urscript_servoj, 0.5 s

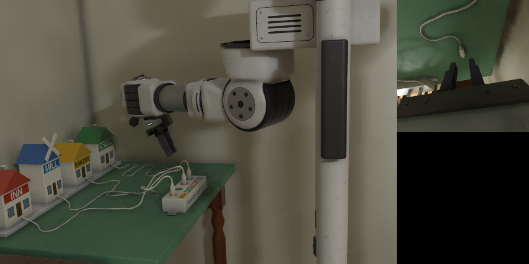R joints 29 87 90 45 71 95 108, 583 -538 865, -38 2 -93, -6 -100 0, 25. Torso joints 628. Base. Camera 140 904 1251, 23 -95 -21, -97 -22 -6
servoj([0.5102, 1.5156, 1.5737, 0.7862, 1.2409, 1.6554, 1.8914])
rq_move(196)
set_torso([0.628])
set_base([0.000, 0.000, 0.0000])

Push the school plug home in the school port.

servoj([0.5370, 1.4812, 1.5674, 0.7220, 1.2230, 1.6715, 1.9388])
set_base([0.000, 0.000, -0.0003])
